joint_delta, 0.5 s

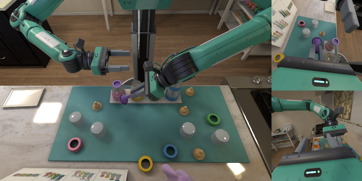R joints 36 53 -57 113 -30 39 -92, 480 -77 286, 0 100 1, 100 0 0, 70. L joints 83 29 -105 97 -69 30 -40, 567 -49 195, 0 -74 -67, -100 0 0, 11. Torso joints 856. Base. Camera 905 -28 668, -60 -3 -80, -2 100 -2

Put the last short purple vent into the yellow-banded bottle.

R500499499499499499500500 L314628692592660480255495 B500500500
